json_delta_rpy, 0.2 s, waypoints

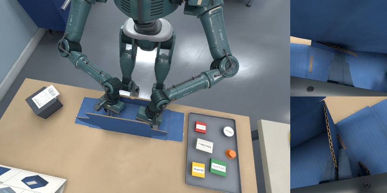R 508 -95 18, 44 -13 -89, -26 -97 1, 3. L 543 81 44, 45 -27 -85, -12 -96 24, 0. Base. Camera 688 119 757, -41 -7 -91, -18 98 1

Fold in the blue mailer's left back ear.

{"right": {"position": {"x": 0.2, "y": -1.9, "z": -18.1}, "rotation": {"roll": 0.4, "pitch": -0.4, "yaw": -0.1}, "grip": 0.05}, "left": {"position": {"x": 5.6, "y": -2.3, "z": -2.0}, "rotation": {"roll": 0.8, "pitch": -0.1, "yaw": 0.4}}, "base": {"forward": 0.1, "left": 0.0, "turn_left": 0.0}}
